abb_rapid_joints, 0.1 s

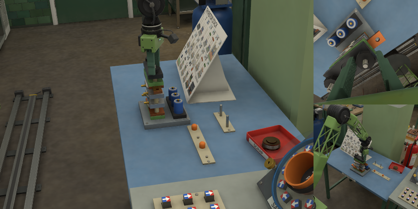R joints 2 30 111 0 39 23, 769 -30 200, 0 0 -100, -43 -90 0, 44. Torso joints 610. Base. Camera 592 -1401 793, 11 88 -46, 99 -16 -5
MoveAbsJ [2.5,29.6,110.9,0.1,39.4,22.7], vmax, fine, tool0;
g_MoveTo 43.8;
Set_torso [610.5];
Set_base [0.0,0.0,0.0];

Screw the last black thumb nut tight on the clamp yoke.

MoveAbsJ [2.4,29.7,110.7,-0.3,39.9,3.1], vmax, fine, tool0;
g_MoveTo 43.2;
